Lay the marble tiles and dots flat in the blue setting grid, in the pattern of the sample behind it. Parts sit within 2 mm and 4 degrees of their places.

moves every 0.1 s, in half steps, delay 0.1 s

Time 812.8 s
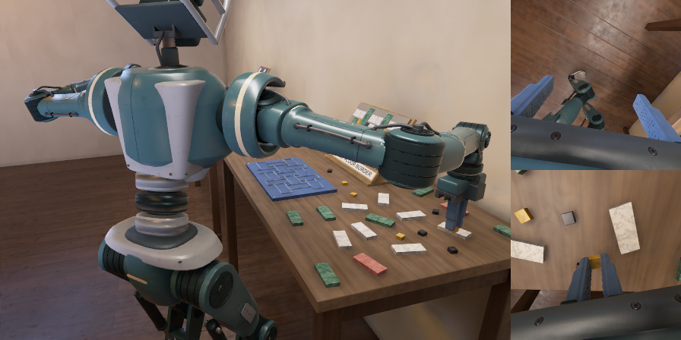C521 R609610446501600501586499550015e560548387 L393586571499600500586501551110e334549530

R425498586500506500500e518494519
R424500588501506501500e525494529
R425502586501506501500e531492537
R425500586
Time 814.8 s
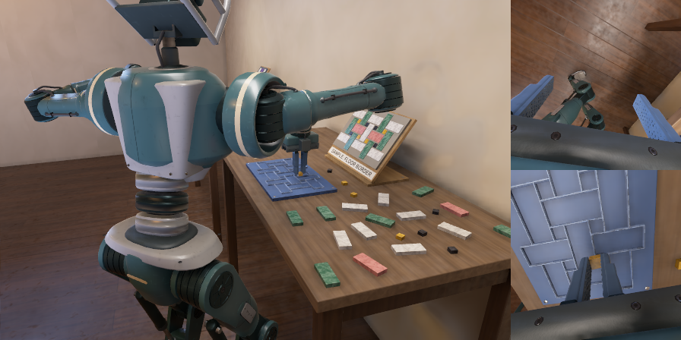C521 R528609536499600500595501532015e572536478 L393586571499600500586501551110e334549530

R429504577500506500500
R438508565501506501500
R457508547503504500500
R474506528
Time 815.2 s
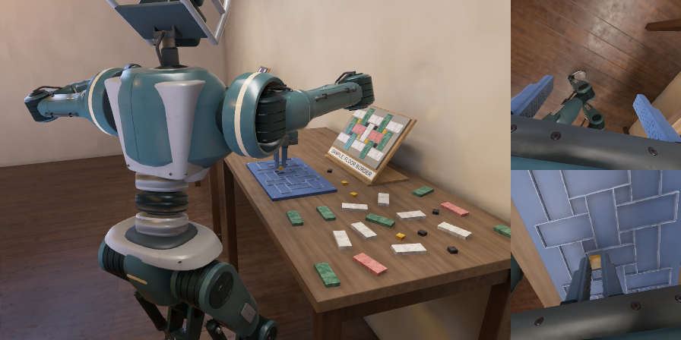C521 R515611550499600500596501528015e562539493 L393586572499600500586501551110e334549530

R491504511500502500500
hold
R500500500
hold
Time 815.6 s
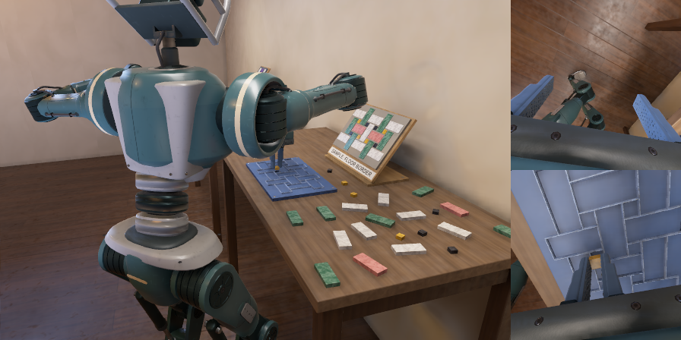C521 R514611551499600500596501527015e560539494 L393586572499600500586501551110e334549530

R500500500
R503506500
R506514500501500499500
R504516499
R501512499
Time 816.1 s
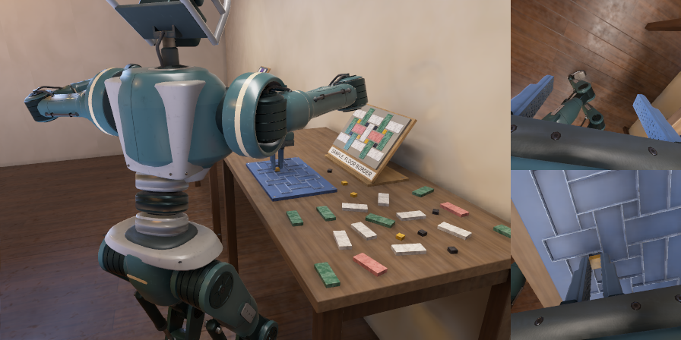C521 R514613551500600501596500527015e560540494 L393586572499600500586501551110e334549530

R500508500
R500506500
R500504500
R500502500500498500510
